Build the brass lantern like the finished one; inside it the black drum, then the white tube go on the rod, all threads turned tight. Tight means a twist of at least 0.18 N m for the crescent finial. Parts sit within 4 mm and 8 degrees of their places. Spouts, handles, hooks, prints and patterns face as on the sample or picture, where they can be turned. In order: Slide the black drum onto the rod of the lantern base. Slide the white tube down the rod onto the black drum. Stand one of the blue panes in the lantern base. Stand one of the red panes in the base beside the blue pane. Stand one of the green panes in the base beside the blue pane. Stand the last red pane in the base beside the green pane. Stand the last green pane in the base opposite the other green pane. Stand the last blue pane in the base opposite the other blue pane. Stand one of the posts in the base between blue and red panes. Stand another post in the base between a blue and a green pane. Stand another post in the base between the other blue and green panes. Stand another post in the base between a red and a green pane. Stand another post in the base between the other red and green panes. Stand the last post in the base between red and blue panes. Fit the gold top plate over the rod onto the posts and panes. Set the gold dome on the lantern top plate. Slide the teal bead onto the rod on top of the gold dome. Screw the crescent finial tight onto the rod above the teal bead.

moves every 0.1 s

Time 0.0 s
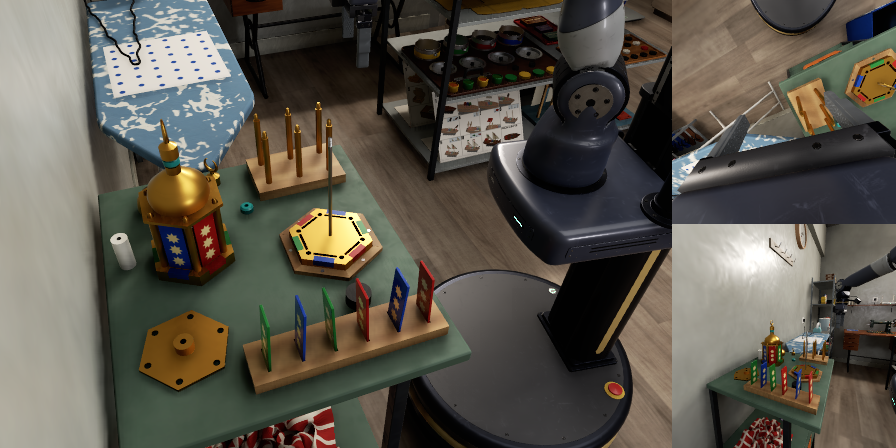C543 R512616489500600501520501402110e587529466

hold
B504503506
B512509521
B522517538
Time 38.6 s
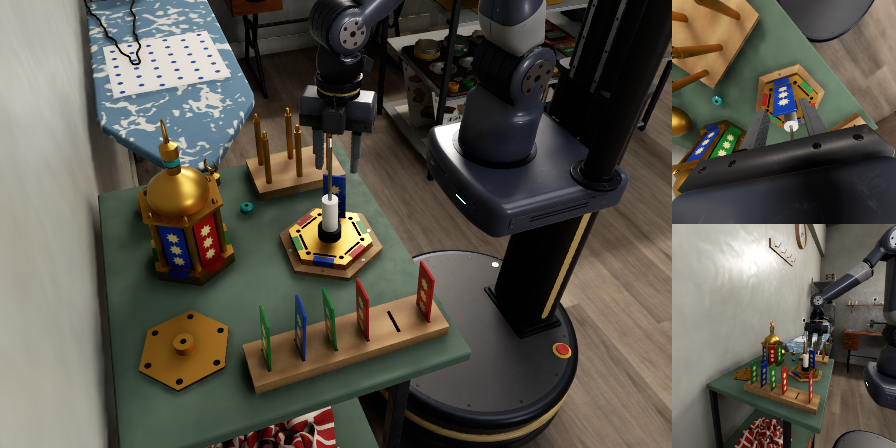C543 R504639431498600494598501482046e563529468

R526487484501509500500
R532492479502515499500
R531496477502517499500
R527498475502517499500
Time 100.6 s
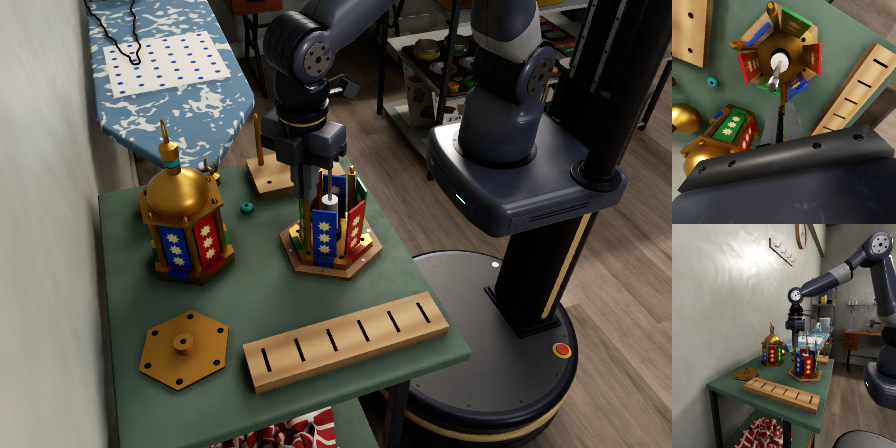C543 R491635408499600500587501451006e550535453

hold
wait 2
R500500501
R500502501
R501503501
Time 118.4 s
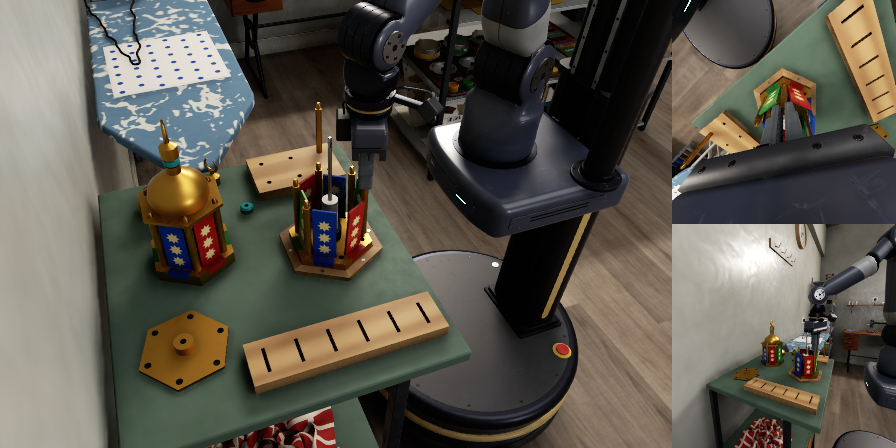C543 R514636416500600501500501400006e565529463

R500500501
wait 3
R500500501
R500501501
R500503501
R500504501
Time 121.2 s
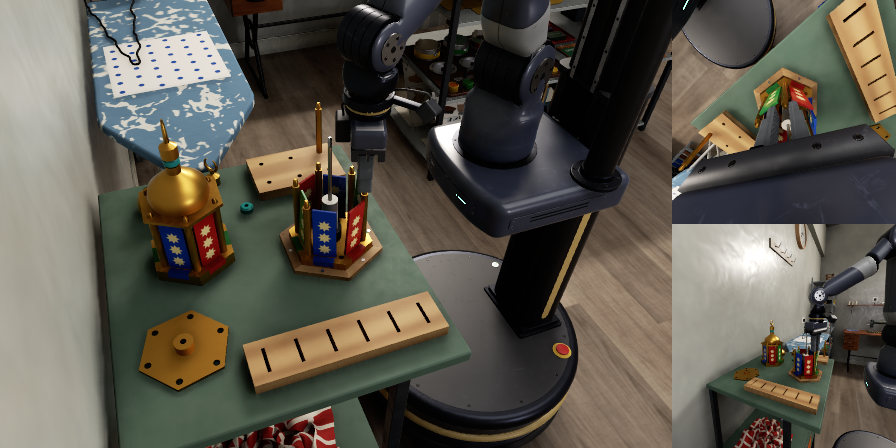C543 R513635418500600500500500400017e565529463

R492483527500501500506
R488488539500503500500
R486491547500504500500
R485495551500505500500
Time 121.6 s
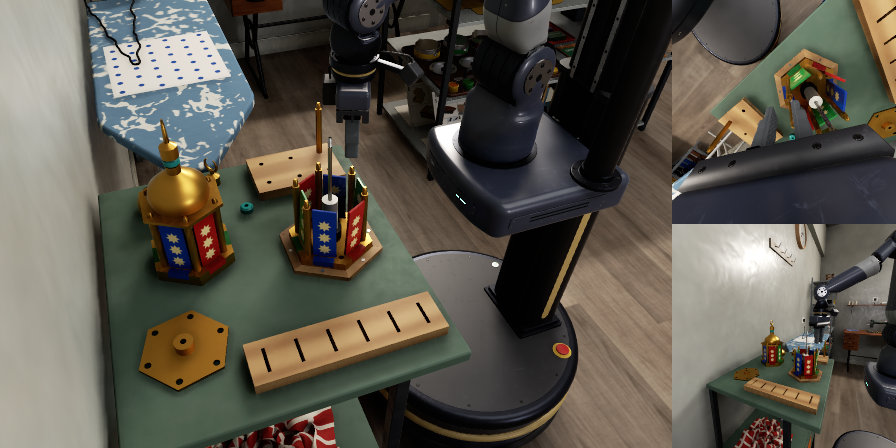C543 R508631435500600500496500400023e569527470

R484497552501505500500
R484497552501504500500
R484497552501504500500
R484499552500505500500
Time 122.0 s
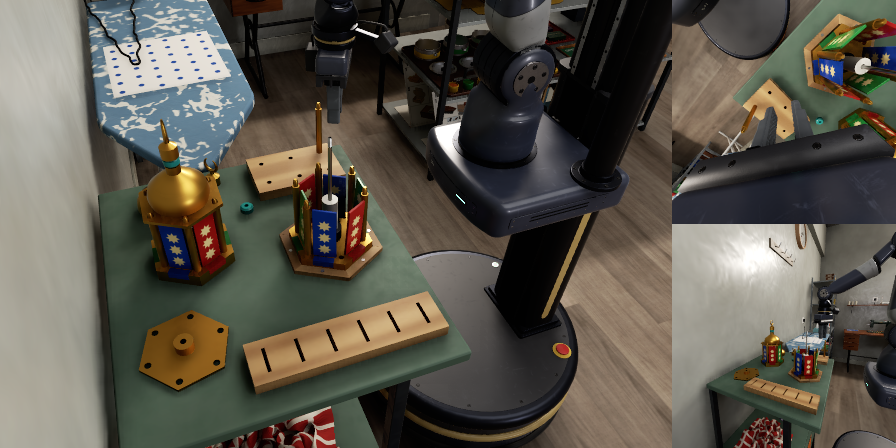C543 R501630457500600500489500401023e571527475

R484500551500505501500
R485503548501504501500
R487506543501503500500
R490511531
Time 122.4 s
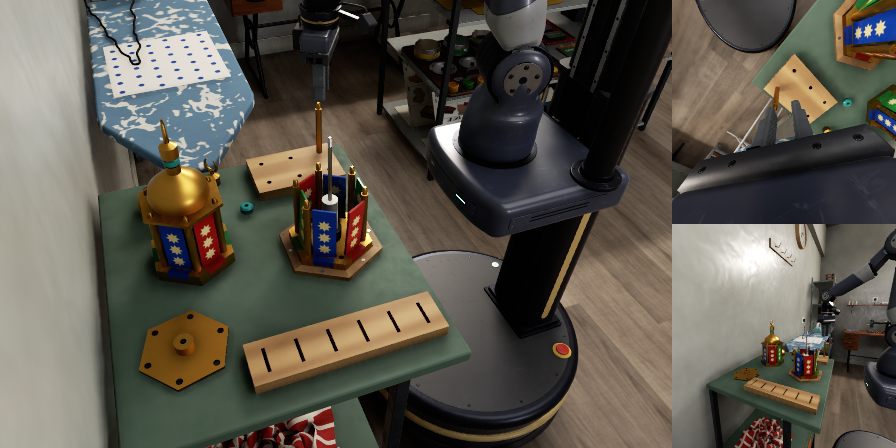C543 R496631476500600499484499401023e567527478

R494514519
R497511509
R499506503
hold
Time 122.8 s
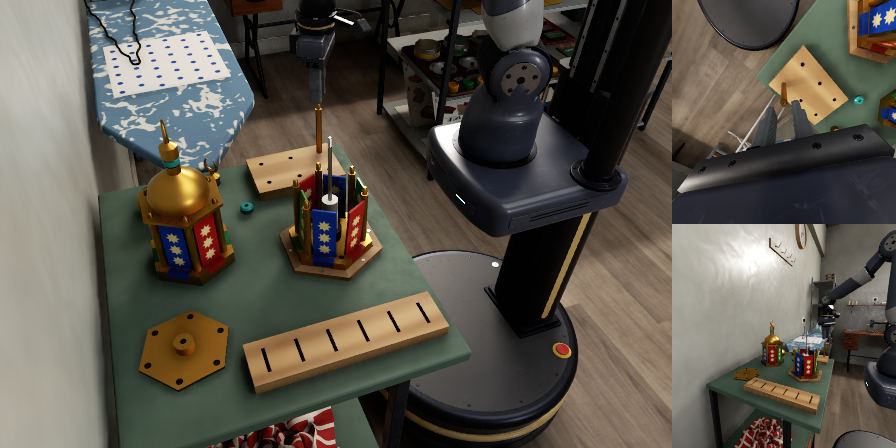C543 R494635479500600500484500401023e563528478

hold
hold
R500506500
R501512500
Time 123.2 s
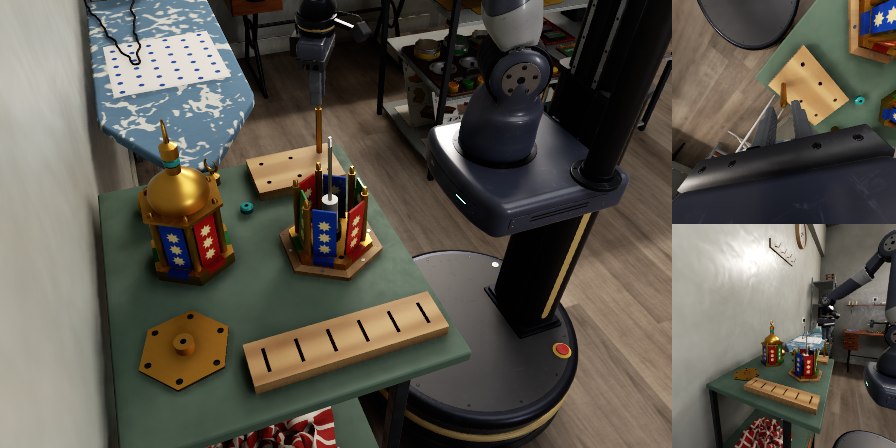C543 R494637479500600500484500401023e563528478

R501513500501501500500
R500511501
R500506501
hold
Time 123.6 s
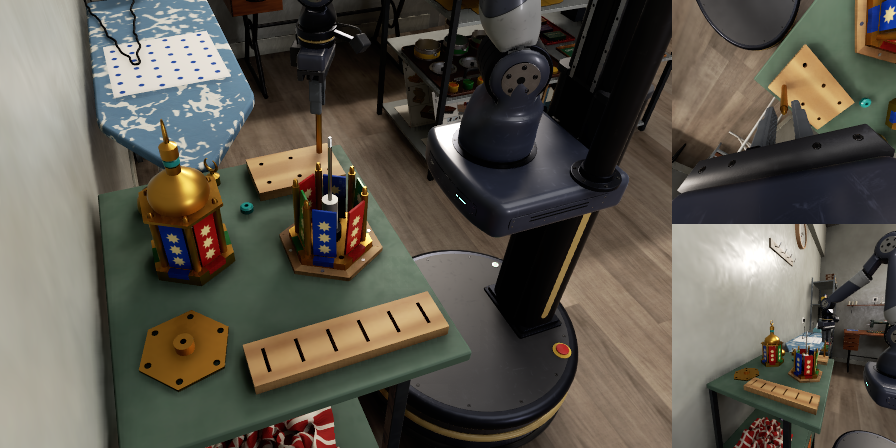C543 R495641480500600501483501401023e560529478

hold
R501500500500500500476
hold
hold
hold
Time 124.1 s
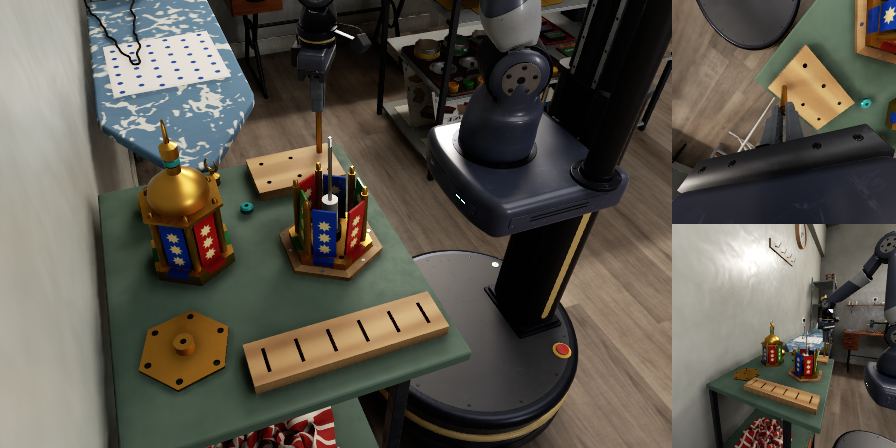C543 R495641479500600501483501401007e560529478

hold
hold
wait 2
R500491500
R500481499
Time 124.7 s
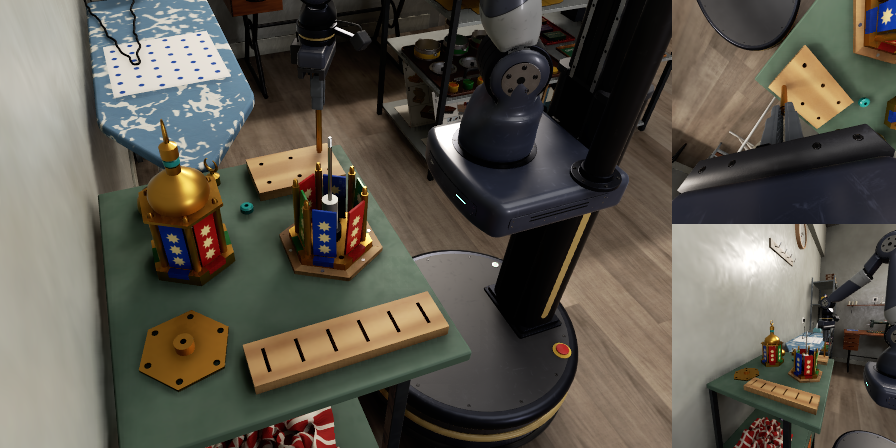C543 R495638479500600501483501401006e561528478

R501470494
R502463487
R503460478
R505461470499501500500
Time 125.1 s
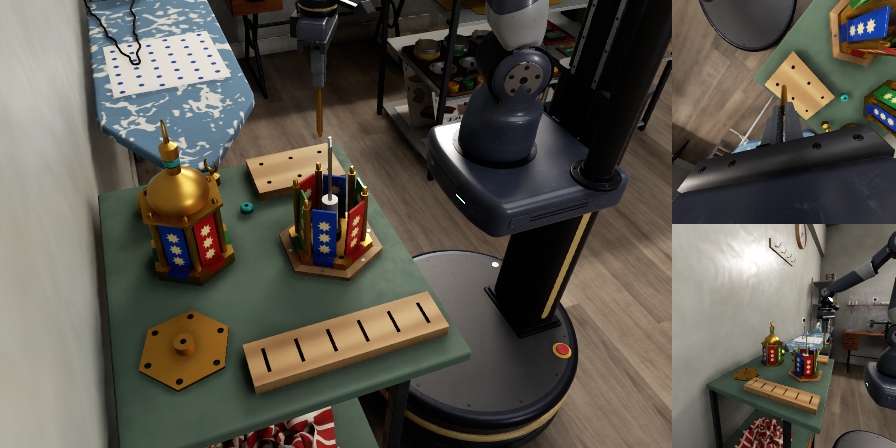C543 R496623472500600501482501402006e570527477

R506463463499502500500
R506465459500503500500
R506466457500503500500
R507467457499502500500
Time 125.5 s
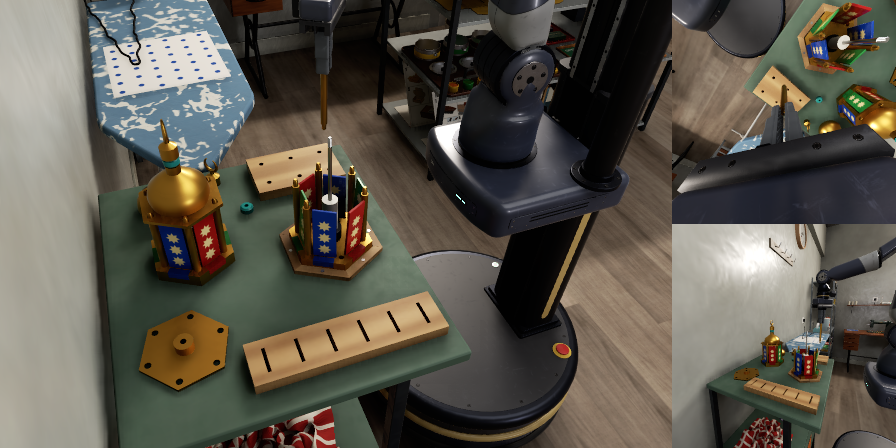C543 R498608454499600501479501402006e576526477

R507467456499502499500
R506467456499502499500
R506467456499502500500
R506468457499503500500
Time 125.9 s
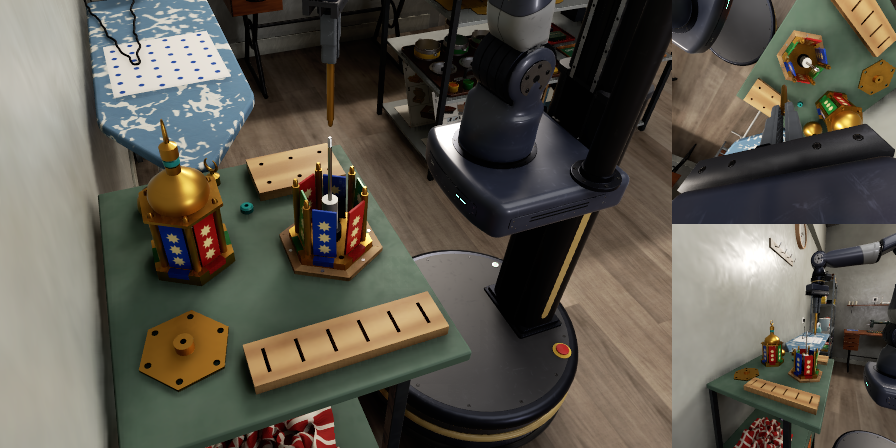C543 R501593435499600501475501403006e576526475

R506469459
R506473462500502500500
R505481468500502500500
R504491473
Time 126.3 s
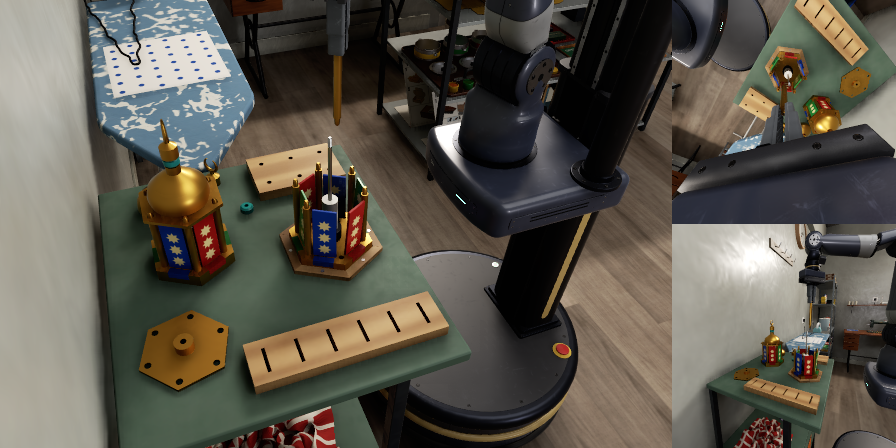C543 R503583420499600501472501404006e571527471

R503502477499501500500
R503511481
R503522484500501500500
R502532485500502500500
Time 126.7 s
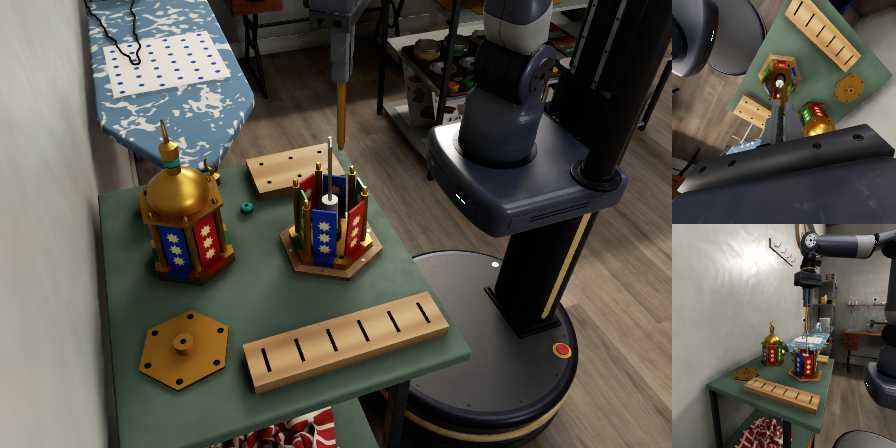C543 R504590411499600501471501404006e568528467

R502543488
R502549491499502500500
R501553493499502500500
R500554495499502500500
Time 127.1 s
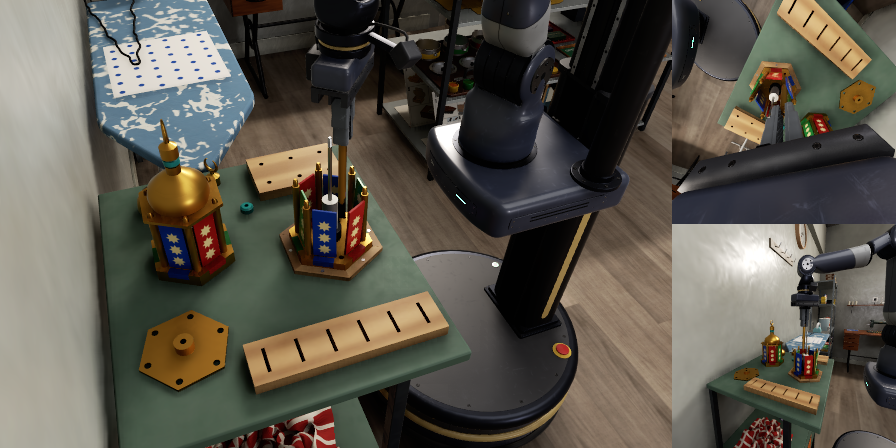C543 R505612407499600501468500405006e565529463

R501553497500502500500
R501551499
R500542500
R500532501
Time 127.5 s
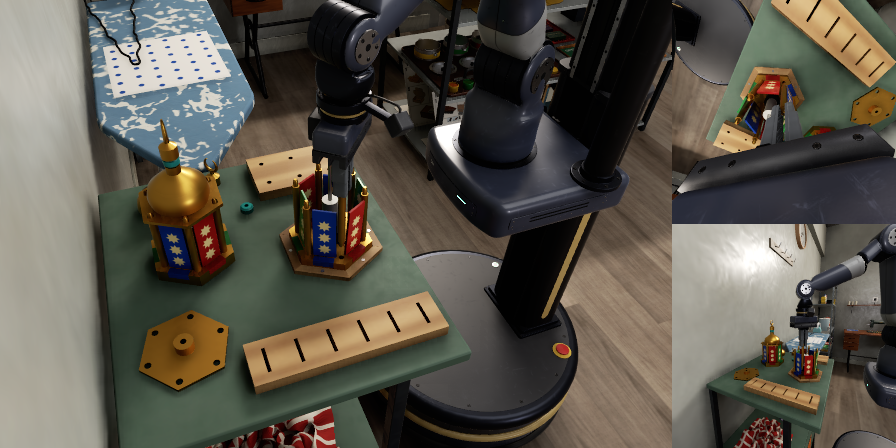C543 R505632406500600501467501406006e559532457

R500518501
R500507501
hold
R501500501
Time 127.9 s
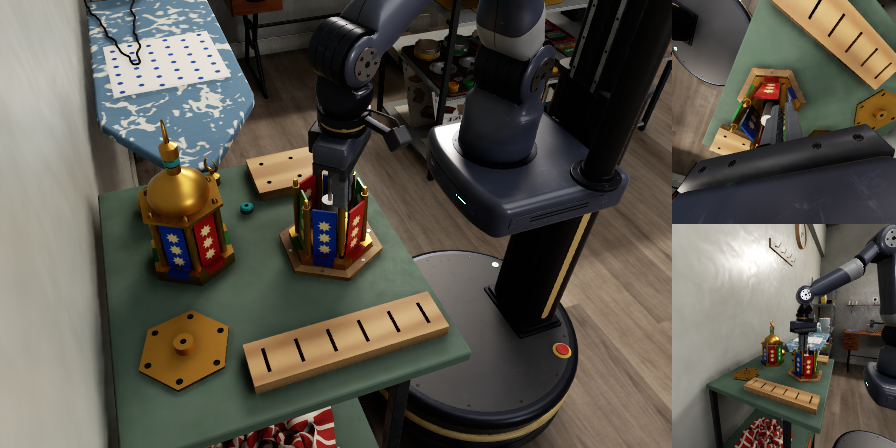C543 R505636406499600501467500406006e557532455

hold
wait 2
R500500501500501500500
R500501501
R500503501
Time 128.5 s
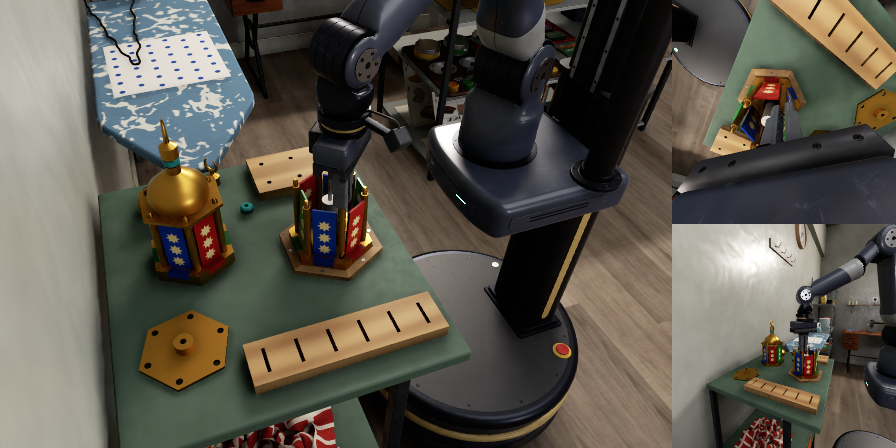C543 R505636406499600501466500406006e557533455

R500504501
R500504501
R500504501
R500504501
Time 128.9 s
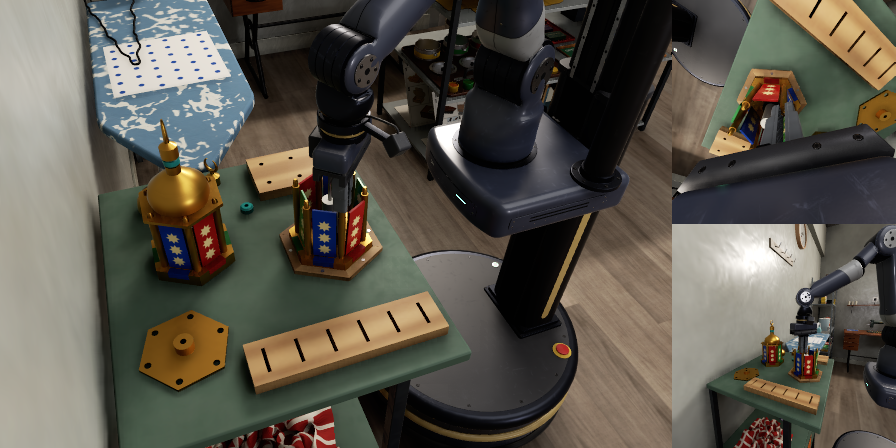C543 R505638406499600501466501406006e556533454

R500504501
R500503501
R500503501
R501503501
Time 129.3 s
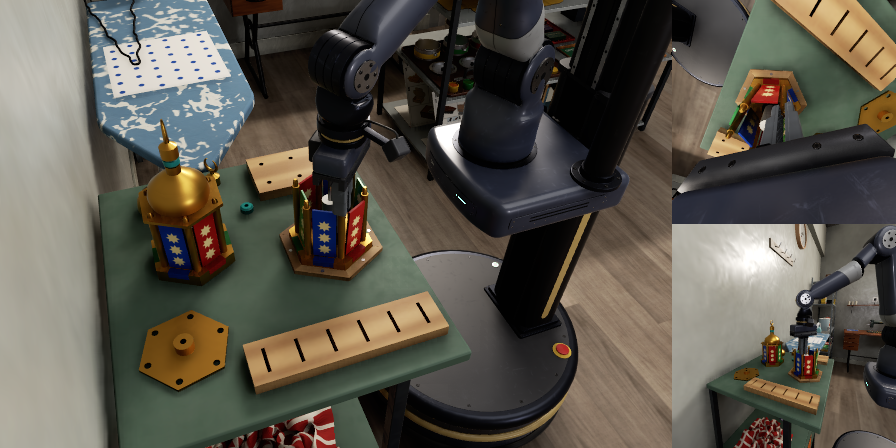C543 R505640406499600501466500406006e555533453

hold
R500500501
hold
hold
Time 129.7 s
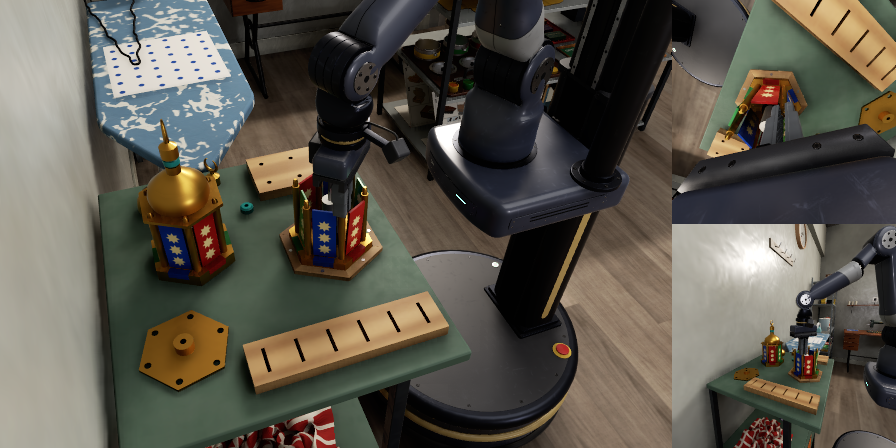C543 R505640406500600501466500406006e555533453

R500500501500500500512
hold
hold
hold
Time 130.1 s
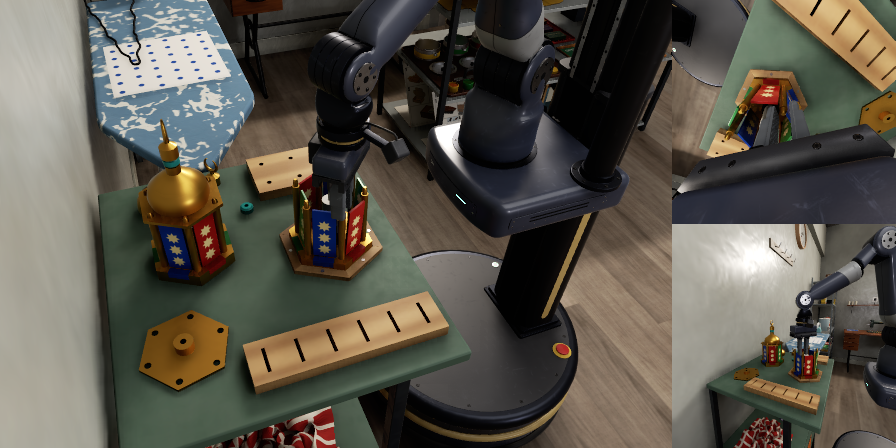C543 R505641406500600501466501406018e555533453

hold
hold
hold
R500489501
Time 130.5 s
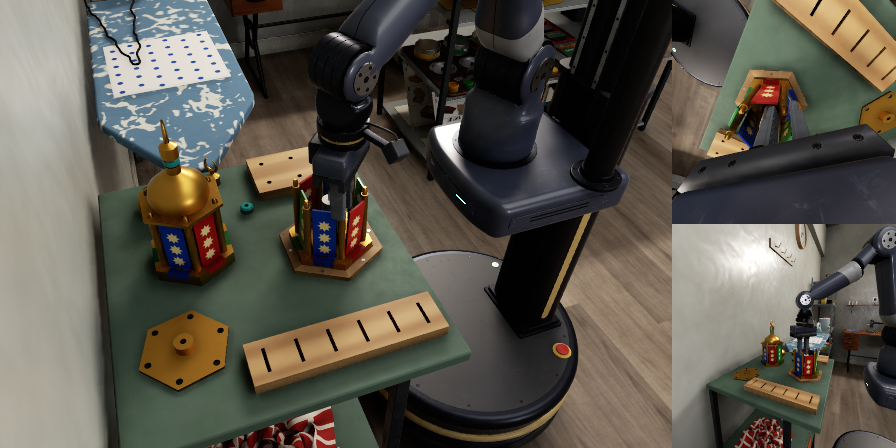C543 R505640406500600501466501406018e555533453

R499480500
R495478496500500501500
R488482491501500502525
R478491485501499503500
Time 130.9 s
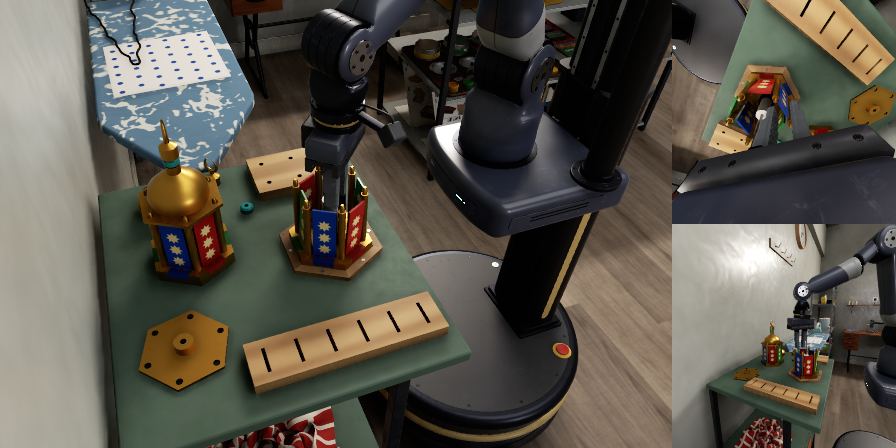C543 R501632403497600502466501406024e556533454

R469501479502499505500
R463511475503499507500
R459517472503499509500
R458520471502499510500
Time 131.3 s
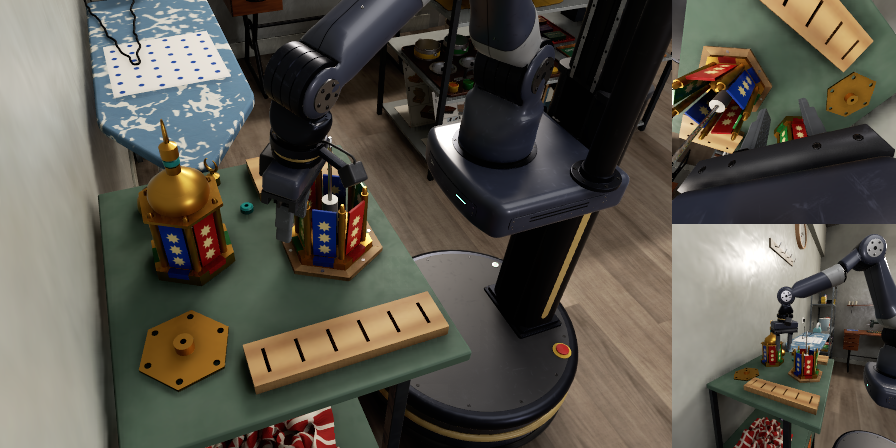C543 R484637392487599506467501405043e547540444

R459520471502498510500
R458521471503498511500
R458521471503499511500
R458522471502499510500
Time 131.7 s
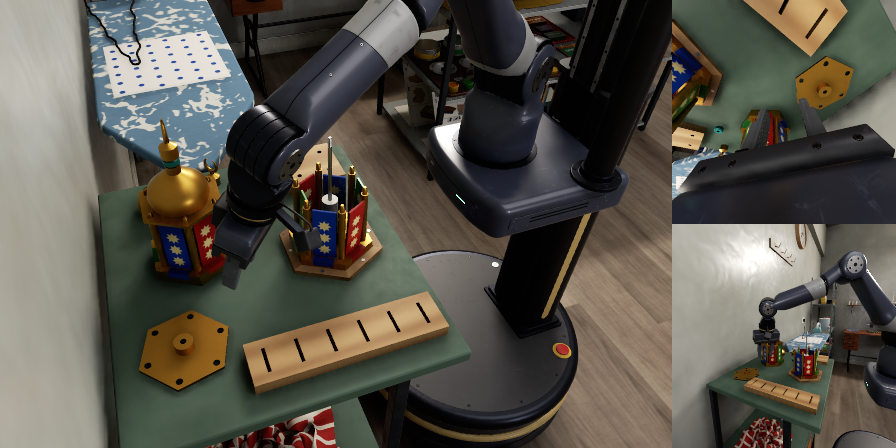C543 R466646379473596510469501405043e537553431

R459522472502498510500
R462523473502498509500
R465524475502499508500
R475524483501499505500
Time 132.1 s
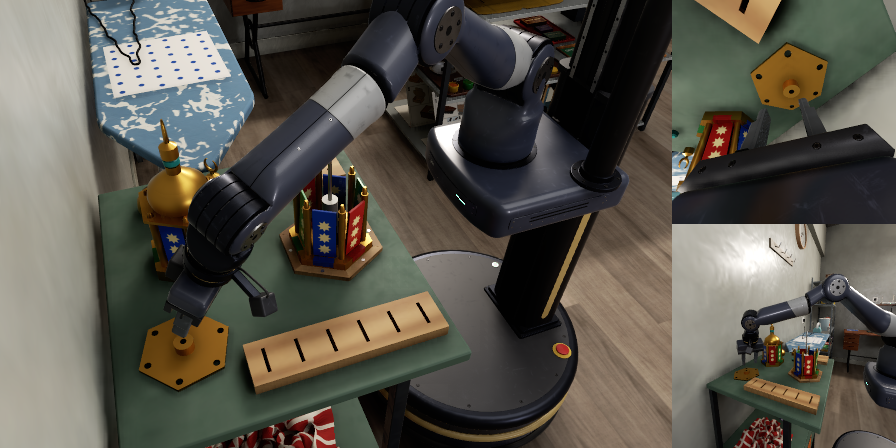C543 R450657367462592513471501404043e528572420

R485522491
R493514496
R498506499
hold
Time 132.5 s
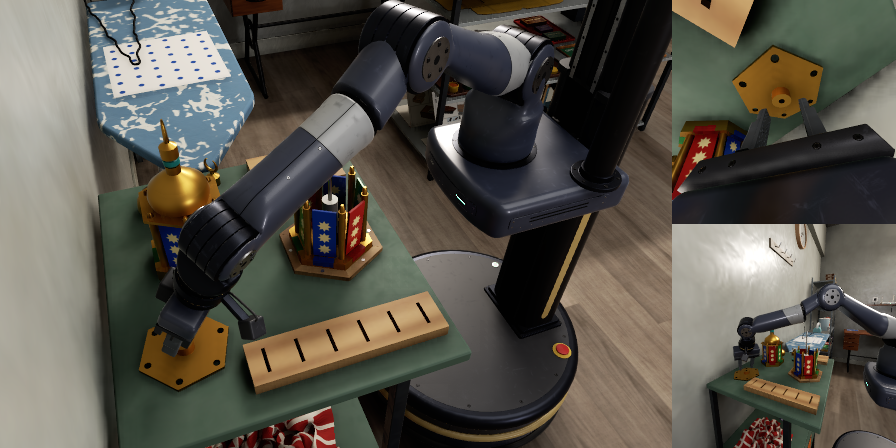C543 R448662365461591512471501404043e525580417

hold
hold
hold
R501506501500500501500
R501512501
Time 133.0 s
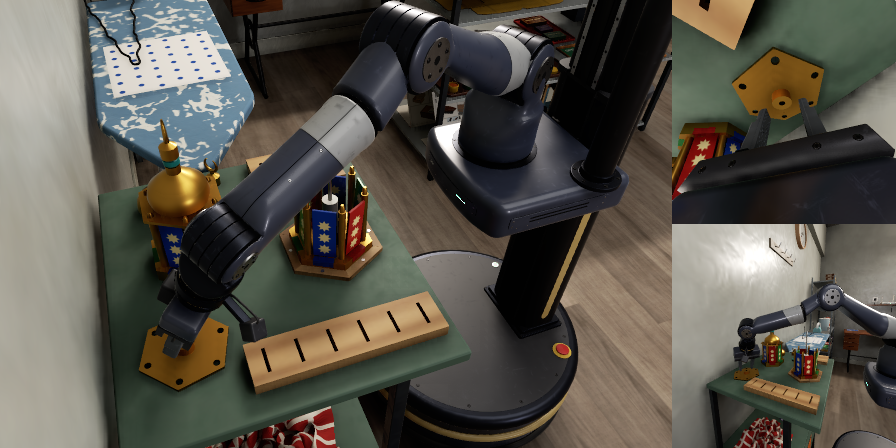C543 R448664365460591512471501404043e525580417

R501513501
R500510502
R500505502
hold
